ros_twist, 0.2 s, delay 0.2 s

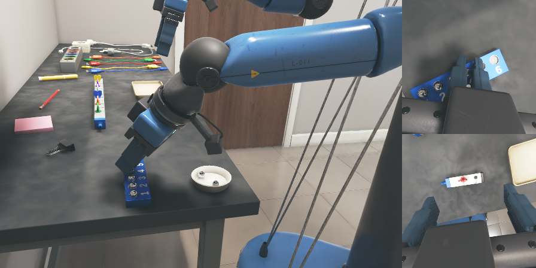R 486 -214 915, 27 2 -96, 7 -100 0, 94. L 538 124 773, 53 -25 -81, -42 -91 0, 11. Camera 478 622 1049, -11 -91 -40, -99 10 6

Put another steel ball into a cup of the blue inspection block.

right_twist: {linear: {x: 0.000, y: 0.000, z: 0.000}, angular: {x: 0.00, y: 0.00, z: 0.00}}
right_gripper: {position: 0.094}
left_twist: {linear: {x: 0.000, y: 0.000, z: 0.000}, angular: {x: 0.00, y: 0.00, z: 0.00}}
left_gripper: {position: 0.015}
